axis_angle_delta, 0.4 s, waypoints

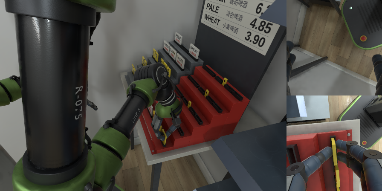R 291 -247 70, -16 -4 -99, -75 65 10, 3, tips 0 -10 145, 12 10 146, -12 9 147. L 240 164 -27, 14 -44 -89, -83 43 -35, 126, tips 0 75 145, 12 -74 147, -12 -74 147. Base. Camera -69 -391 549, 65 43 -62, 55 -83 1

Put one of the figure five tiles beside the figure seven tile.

right position: 0.0 0.0 0.0; gripper: 1.0; thumb: 0.0 -0.3 -0.1; index: 0.0 0.4 -0.1; middle: 0.0 0.4 0.0
left position: 0.0 0.0 0.0; rotation: 0.48 0.88 0.00 0.1
base: 0.0 0.0 0.0
